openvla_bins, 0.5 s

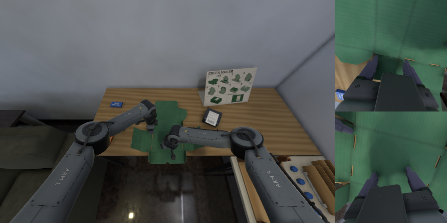R -1 234 812, -11 32 94, 91 -36 23, 80. L -121 122 857, -6 47 88, 1 88 -47, 71. Base. Head 0 57. Camera 828, 0 -54 -84

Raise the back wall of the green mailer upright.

128 128 128 128 128 128 216 127 121 134 132 126 130 255 128 128 128 128 128
